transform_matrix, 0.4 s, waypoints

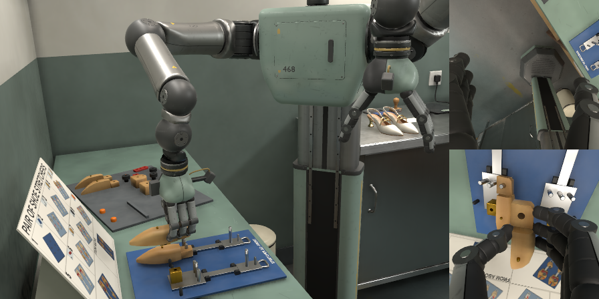R 566 -182 971, -7 -11 -99, 54 83 -13, 22, tips 0 -21 144, 23 19 146, 0 18 146, -23 19 147. L 498 256 1207, 0 0 -100, 0 -100 0, 126, tips 0 76 145, 23 -74 147, 0 -74 147, -23 -74 147. Base. Camera 1325 354 1429, -85 -45 -29, -45 89 -4
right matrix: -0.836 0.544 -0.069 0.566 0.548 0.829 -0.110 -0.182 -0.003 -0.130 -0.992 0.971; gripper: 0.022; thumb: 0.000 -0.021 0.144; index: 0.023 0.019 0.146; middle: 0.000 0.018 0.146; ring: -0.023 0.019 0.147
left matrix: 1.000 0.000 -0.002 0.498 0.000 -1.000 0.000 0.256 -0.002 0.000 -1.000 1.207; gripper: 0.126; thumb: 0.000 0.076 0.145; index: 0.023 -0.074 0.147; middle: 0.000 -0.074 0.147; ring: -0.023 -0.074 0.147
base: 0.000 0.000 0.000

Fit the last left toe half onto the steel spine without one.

right matrix: -0.820 0.569 -0.063 0.609 0.572 0.813 -0.107 -0.121 -0.010 -0.124 -0.992 0.950; gripper: 0.007; thumb: 0.000 0.000 0.135; index: 0.023 0.007 0.143; middle: 0.000 0.006 0.142; ring: -0.023 0.006 0.143
left matrix: 1.000 0.000 -0.001 0.498 0.000 -1.000 0.000 0.257 -0.001 0.000 -1.000 1.207
